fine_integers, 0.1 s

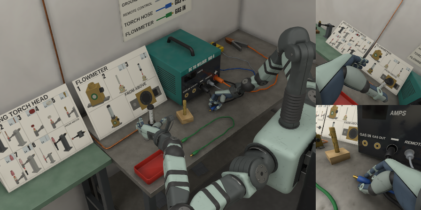R 529 -271 12, 8 70 -71, 100 -8 3, 11, tips 13 22 105, 13 54 106, 5 37 62, -9 34 56. L 490 202 296, 51 -83 -23, -83 -54 13, 81, tips 13 10 103, 18 -89 104, 3 -89 105, -11 -90 102. Base. Camera -298 1012 1322, 52 -56 -65, -76 -65 -6
52920,-27136,1215,-18376,-17237,-7870,1072,1295,2238,10456,1262,5445,10561,524,3696,6204,-860,3399,5552,49013,20213,29597,18432,-8832,13557,8060,1259,1027,10332,1776,-8898,10427,336,-8948,10526,-1057,-9014,10208,0,0,0

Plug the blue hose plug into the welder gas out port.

52695,-27272,724,-18415,-17058,-7776,404,1287,2686,10454,1363,4860,10559,516,3710,6177,-764,3340,5543,49080,20144,29578,18442,-8843,13554,8060,1259,1026,10333,1776,-8897,10428,336,-8946,10526,-1057,-9014,10208,-2,3,-1
